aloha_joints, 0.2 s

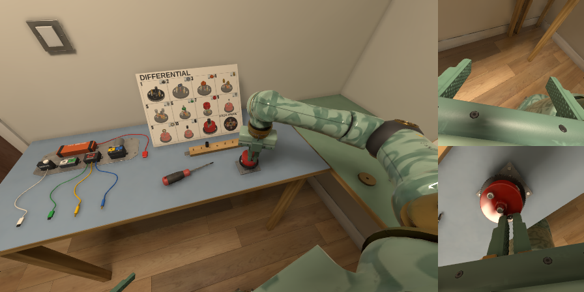R joints 62 61 -57 113 112 -116 -58, 450 -314 881, 1 0 -100, -61 -79 -1, 8. L joints -16 44 -31 113 82 -19 126, 290 135 698, 45 -73 -52, -82 -57 9, 110. Torso joints 286. Base. Camera 160 -36 1323, 63 -32 -71, -45 -89 0
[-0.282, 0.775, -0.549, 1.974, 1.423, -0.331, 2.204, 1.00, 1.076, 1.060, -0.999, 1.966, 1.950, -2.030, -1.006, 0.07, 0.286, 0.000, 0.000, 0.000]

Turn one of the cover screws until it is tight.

[-0.282, 0.774, -0.549, 1.974, 1.421, -0.331, 2.206, 1.00, 1.108, 1.060, -1.037, 1.955, 1.958, -2.017, -0.733, 0.12, 0.286, 0.000, 0.000, 0.000]
